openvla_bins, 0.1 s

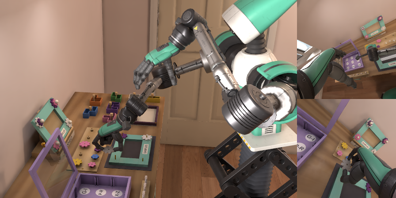R -148 196 1392, -1 90 44, -99 -7 11, 21, tips 17 22 106, 17 71 107, 6 44 65, -10 42 58, -21 41 52. L 23 -51 1164, -3 91 41, 99 -4 15, 96, tips 15 12 123, 21 -106 124, 4 -106 125, -13 -107 122, -28 -104 102. Camera 1617, 2 -91 -41

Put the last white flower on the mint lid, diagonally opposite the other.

132 129 135 126 141 135 16 128 128 128 128 128 128 128 128 128 128 128 128 128 128 128 128 128 128 128 128 128 255 128 128 128 128 128 128 128 128 128 128 128 128 128 128 128
